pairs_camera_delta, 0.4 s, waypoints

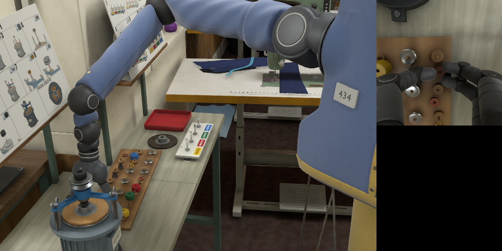R -296 267 1578, 1 95 32, -97 -7 23, 8, tips 0 -17 159, 15 14 160, -15 14 160. Base. Camera 936, -4 -90 -44

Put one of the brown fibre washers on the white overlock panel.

position x=+0 y=-5 z=-3 grip=-8 thumb thumb_x=+0 thumb_y=+4 thumb_z=-2 index index_x=+0 index_y=-3 index_z=-1 middle middle_x=+0 middle_y=-1 middle_z=-1 | base forward=+0 left=+0 turn_left=+0.0
